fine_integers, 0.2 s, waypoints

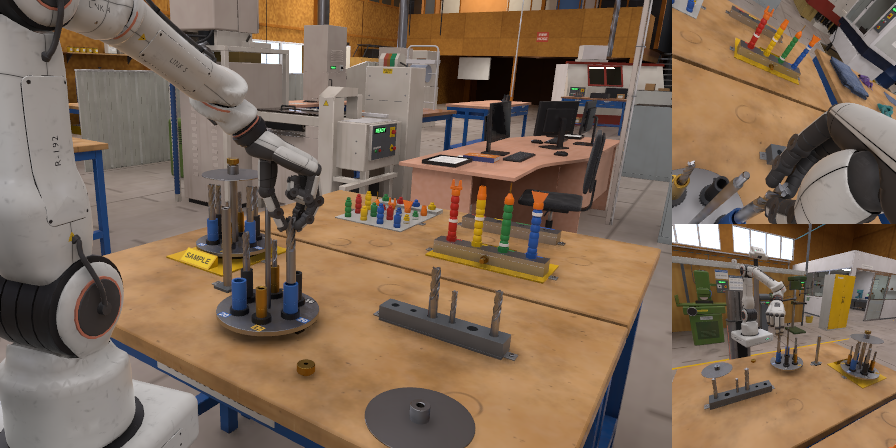R 561 -87 240, 3 -3 -100, 71 -71 4, 9, tips 21 51 176, 34 81 178, 9 80 178, -14 61 80, -31 60 73. Base. Camera -402 -498 539, 91 30 -28, 32 -95 3
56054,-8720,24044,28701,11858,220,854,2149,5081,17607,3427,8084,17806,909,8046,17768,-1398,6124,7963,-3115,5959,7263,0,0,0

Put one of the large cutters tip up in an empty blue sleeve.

55996,-8720,23680,28696,11855,228,0,2433,7183,16905,3141,6883,17371,838,6944,17247,-1415,6161,7935,-3018,5895,7304,-8,-4,0
